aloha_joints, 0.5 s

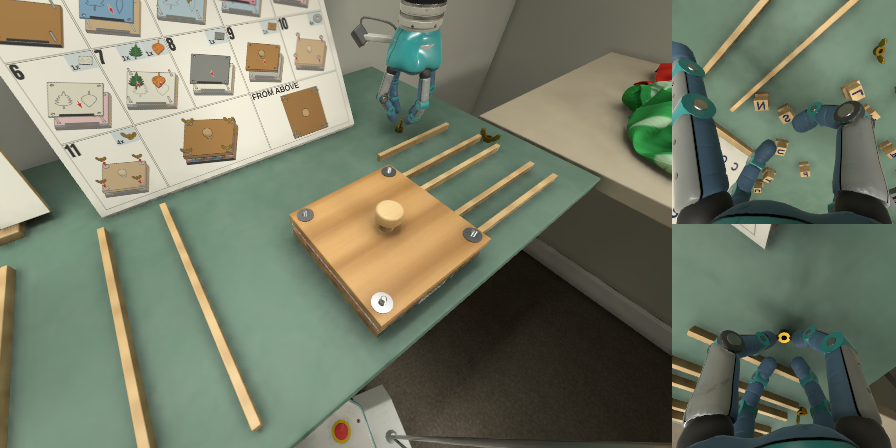R joints 59 45 -64 72 -107 80 -56, 536 -294 838, 0 -2 -100, 5 -100 2, 26, tips 0 -19 123, 20 0 123, 0 20 123, -20 0 123. L joints 58 90 -75 138 -101 71 -96, 294 344 930, 0 0 -100, -94 -34 0, 26, tips 0 19 111, 92 0 112, 0 -20 111, -96 0 109. Torso joints 486. Base. Head -20 50. Camera 149 -26 1075, 60 -22 -77, -34 -94 0
[1.019, 1.567, -1.304, 2.411, -1.757, 1.240, -1.679, 0.20, 0.000, 0.019, 0.111, 0.092, 0.000, 0.112, 0.000, -0.020, 0.111, -0.096, 0.000, 0.109, 1.026, 0.782, -1.117, 1.256, -1.863, 1.392, -0.970, 0.20, 0.000, -0.019, 0.123, 0.020, 0.000, 0.123, 0.000, 0.020, 0.123, -0.020, 0.000, 0.123, 0.486, 0.000, 0.000, 0.000, -0.350, 0.873]

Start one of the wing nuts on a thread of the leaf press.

[1.018, 1.565, -1.305, 2.412, -1.759, 1.240, -1.674, 0.20, 0.000, 0.019, 0.111, 0.096, 0.000, 0.108, 0.000, -0.020, 0.111, -0.096, 0.000, 0.109, 1.016, 0.760, -1.125, 1.222, -1.872, 1.371, -0.975, 0.20, 0.000, -0.020, 0.123, 0.020, 0.000, 0.124, 0.000, 0.019, 0.124, -0.020, 0.000, 0.124, 0.486, 0.000, 0.000, -0.001, -0.350, 0.873]
